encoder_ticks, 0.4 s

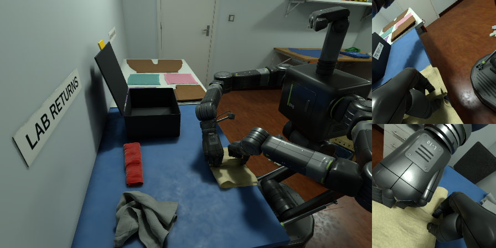R joints 91 7 -91 69 108 -57 -34, 509 114 18, -10 -1 -99, 1 100 -1, 0, tips 15 39 124, 16 55 124, 7 45 63, -10 43 56, -22 42 51. L joints 94 53 -96 112 110 -55 -38, 400 119 19, -11 1 -99, 1 100 1, 0, tips 16 -39 123, 16 -56 124, 6 -45 63, -10 -43 56, -22 -41 51. Torso joints 188. Base. Camera 772 659 577, -19 -82 -53, -98 19 5
3088,2132,1017,2828,3282,1398,1656,0,15,39,124,16,55,124,7,45,63,-10,43,56,-22,42,51,3113,2645,959,3325,3301,1427,1613,0,16,-39,123,16,-56,124,6,-45,63,-10,-43,56,-22,-41,51,188,0,0,2048

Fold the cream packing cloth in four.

3103,2133,1028,2834,3286,1384,1666,0,17,54,118,18,42,119,7,45,63,-10,43,56,-21,41,52,3133,2645,971,3330,3308,1405,1630,0,17,-52,118,18,-43,119,6,-44,64,-10,-43,56,-22,-41,51,188,0,0,2048
